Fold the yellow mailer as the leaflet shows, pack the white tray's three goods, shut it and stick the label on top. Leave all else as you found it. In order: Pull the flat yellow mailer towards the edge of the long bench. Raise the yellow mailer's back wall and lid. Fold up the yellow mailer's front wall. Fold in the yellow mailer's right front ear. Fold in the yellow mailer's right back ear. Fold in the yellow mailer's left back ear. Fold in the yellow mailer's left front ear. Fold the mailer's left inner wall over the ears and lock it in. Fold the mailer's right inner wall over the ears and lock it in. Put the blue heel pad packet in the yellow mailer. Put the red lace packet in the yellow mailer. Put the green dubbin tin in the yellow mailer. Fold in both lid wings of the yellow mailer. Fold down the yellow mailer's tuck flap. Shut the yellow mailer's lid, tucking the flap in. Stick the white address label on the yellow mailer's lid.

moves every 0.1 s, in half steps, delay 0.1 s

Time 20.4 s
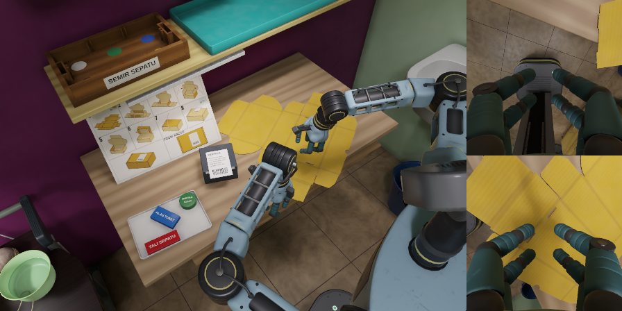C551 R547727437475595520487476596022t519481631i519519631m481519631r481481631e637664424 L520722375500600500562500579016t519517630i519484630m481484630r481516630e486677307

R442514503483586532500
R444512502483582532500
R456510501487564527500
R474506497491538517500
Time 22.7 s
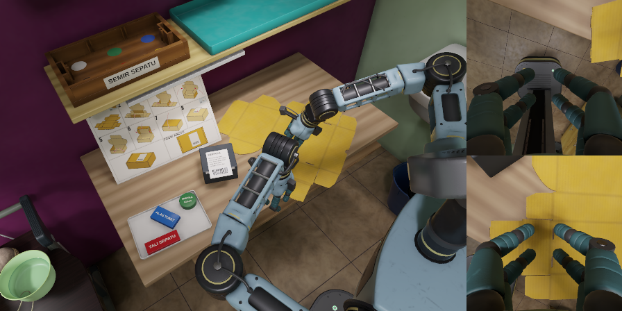C551 R537718437468591525541490591022t519481631i519519631m481519631r481481631e629649425 L520710375500600500562500579021t519519631i519481631m481481631r481519631e486666307

R499452498e494448502 L499452498e500450500
R499468498e494460502 Le500464500
hold
R501494498 L501496498
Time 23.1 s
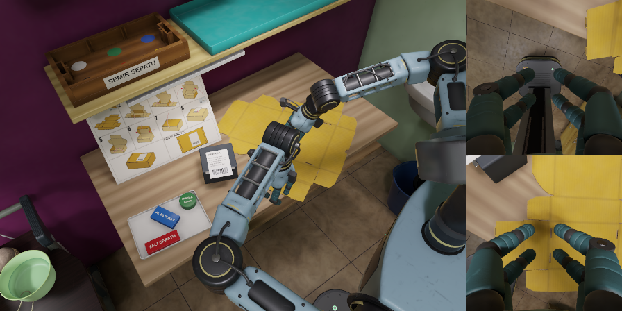C551 R537712437468591525541490591022t519481631i519519631m481519631r481481631e628643425 L520704375500600500562500579021t519519631i519481631m481481631r481519631e486659307

hold
hold
B500498499
B501492496
B503481491
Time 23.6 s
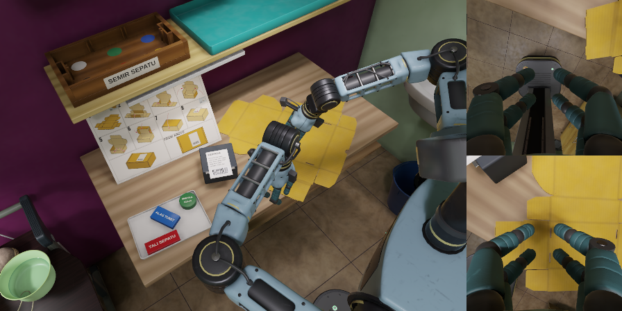C551 R537712437468591525541490591022t519481631i519519631m481519631r481481631e629642425 L520704375500600500562500578021t519519631i519481631m481481631r481519631e486659307

L502498501 B504469486
B505459482
B506451478
B507444474
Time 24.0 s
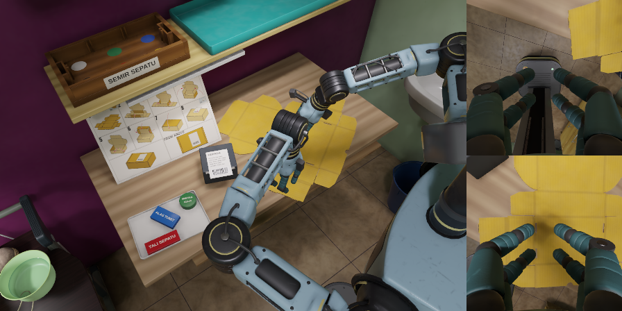C551 R547712448469591526544490589022t519481631i519519631m481519631r481481631e639642433 L528704387500600500565500576021t519519631i519481631m481481631r481519631e492659320

B507440472
B507438472
B507439472
B506443474
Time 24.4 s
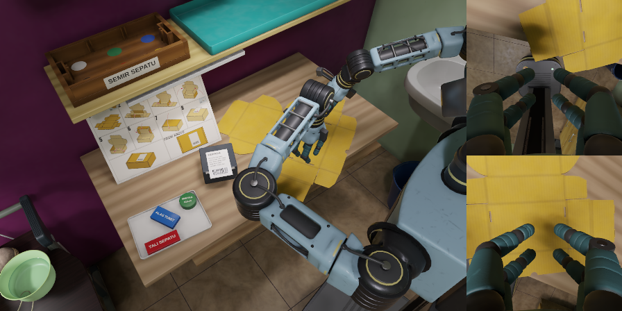C551 R571712472471591528551490586022t519481631i519519631m481519631r481481631e661642450 L548704412500600500570500571021t519519631i519481631m481481631r481519631e507659348

B506449476
B505456480
B505465484
B503477489
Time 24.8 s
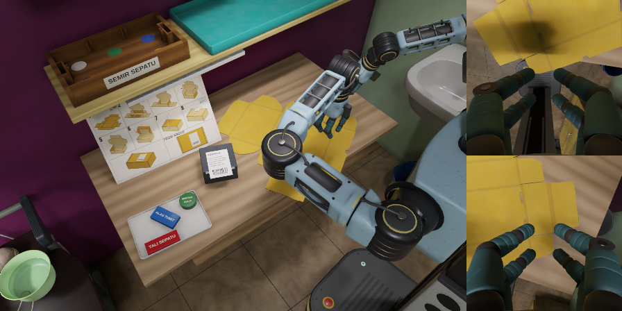C551 R597712493473591530557490582022t519481631i519519631m481519631r481481631e686641465 L569704435500600500575501566021t519519631i519481631m481481631r481519631e524659376

B502489494
hold
hold
hold
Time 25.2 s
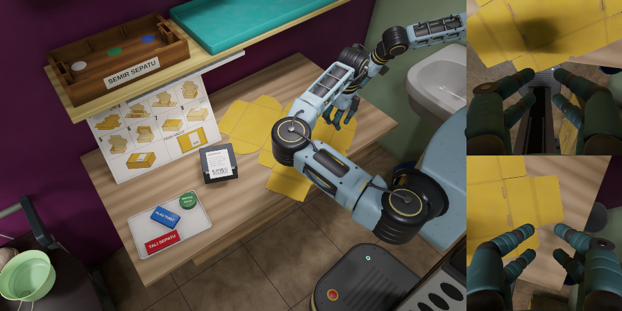C551 R602712497473591530558490581022t519481631i519519631m481519631r481481631e689641467 L573704440500600500576500564021t519519631i519481631m481481631r481519631e526659379

hold
hold
hold
hold
